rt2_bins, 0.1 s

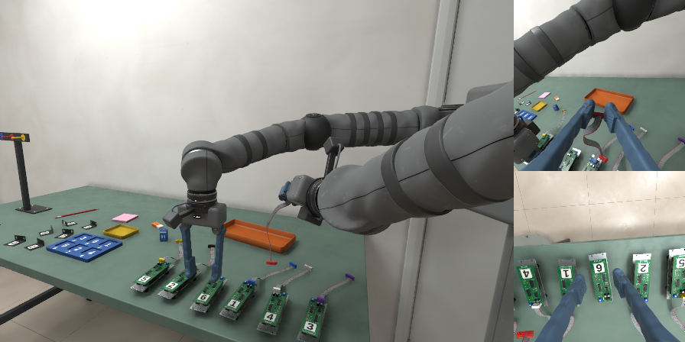R 689 -148 95, 0 0 -100, 93 -36 0, 46. L 493 -149 273, 12 -96 -25, -91 -1 -41, 16. Camera 626 400 430, -10 -98 -18, -100 9 2

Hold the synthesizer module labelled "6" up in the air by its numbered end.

0 128 128 128 128 128 128 159 128 128 128 128 128 128 254
